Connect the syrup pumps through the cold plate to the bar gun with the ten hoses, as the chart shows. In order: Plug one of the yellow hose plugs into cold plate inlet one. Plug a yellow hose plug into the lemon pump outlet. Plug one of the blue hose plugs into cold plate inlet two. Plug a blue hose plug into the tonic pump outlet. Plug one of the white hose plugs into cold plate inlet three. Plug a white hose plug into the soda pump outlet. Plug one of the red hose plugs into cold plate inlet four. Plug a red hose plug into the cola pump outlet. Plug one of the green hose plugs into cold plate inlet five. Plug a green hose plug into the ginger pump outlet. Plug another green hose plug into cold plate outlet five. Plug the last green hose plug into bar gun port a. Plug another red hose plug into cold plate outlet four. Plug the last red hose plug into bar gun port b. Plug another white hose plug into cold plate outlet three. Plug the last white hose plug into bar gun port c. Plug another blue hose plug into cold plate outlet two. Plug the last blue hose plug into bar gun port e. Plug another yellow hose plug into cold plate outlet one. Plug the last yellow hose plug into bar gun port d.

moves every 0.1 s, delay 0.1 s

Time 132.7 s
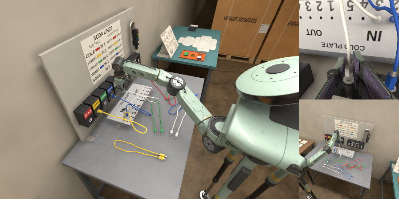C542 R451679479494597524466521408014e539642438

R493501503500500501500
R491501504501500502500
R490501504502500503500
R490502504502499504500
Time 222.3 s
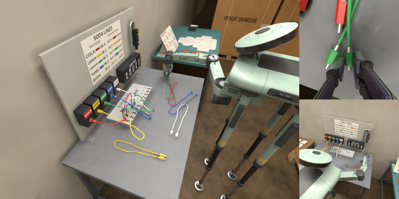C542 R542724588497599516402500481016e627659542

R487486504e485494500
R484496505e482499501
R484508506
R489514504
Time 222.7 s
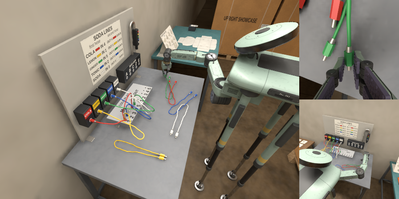C542 R538719589497599515402500481016e621656542

R496512501
R500506500
R501502500500500500516
hold
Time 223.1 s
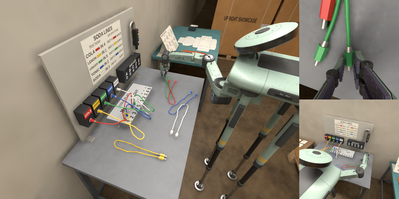C542 R535724590497599516402500481016e619659542

hold
hold
hold
hold
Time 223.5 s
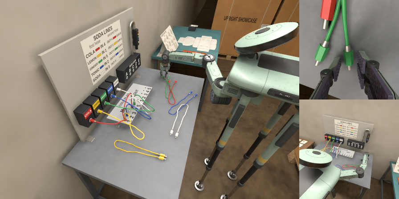C542 R535724590497599515402500481032e619659542

hold
R500501496
R501501493
R502501490
R502501490
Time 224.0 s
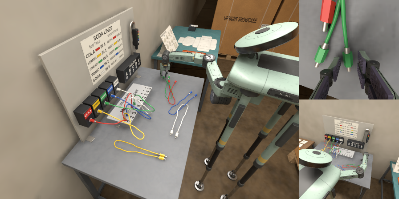C542 R535724588497599516402500481032e620659542

R502501490
R502501491
R501502495
R500502498
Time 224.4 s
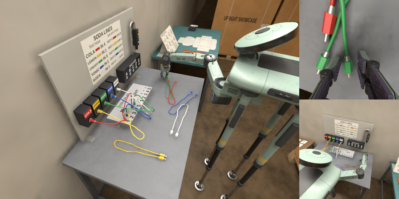C542 R536724584497599516402500481032e622658542

hold
R500502499500500500468
hold
hold
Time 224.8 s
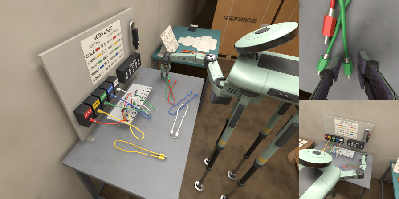C542 R536724584497599516402500481030e622658542

hold
hold
hold
hold
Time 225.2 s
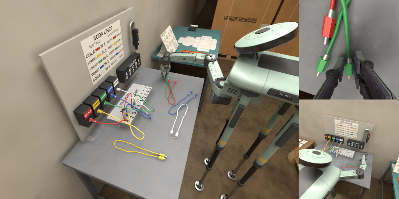C542 R536724584497599516402500480017e622658542

hold
hold
hold
R501496501
R501489501
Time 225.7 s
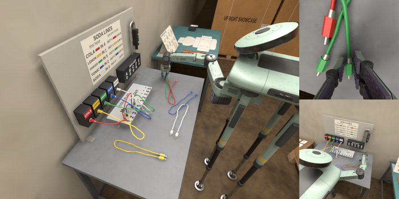C542 R536723584497599516402500480016e622658542

R500476499500499500500e500486497
R499464496502495502500e506480495
R499458491505487504500e517481494
R499460487509480506500e527484493
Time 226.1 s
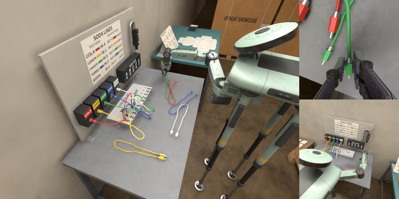C542 R536713583494598518403499476016e623653541

R498461482512476507500e533484491
R498463477513475507500e532486490
R498464475513476506500e531488489
R497465474514476505500
